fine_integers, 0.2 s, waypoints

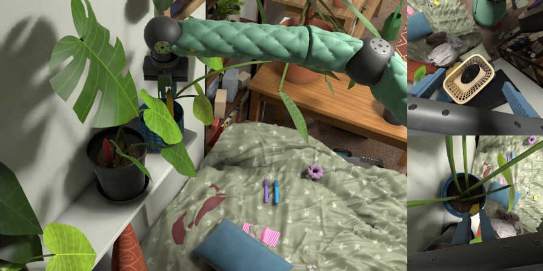R 722 -925 1410, -5 -16 -99, -95 33 0, 17. L 534 -99 1519, 0 0 -100, 0 100 0, 110. Camera 884 -38 2160, -20 -67 -71, -96 28 1
72231,-92483,141032,17408,-24438,1560,1722,53418,-9905,151851,25,-31408,-23,11000

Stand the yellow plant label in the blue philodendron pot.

72141,-92656,140303,17190,-24579,1530,1237,53450,-9878,151841,24,-31399,-23,11000
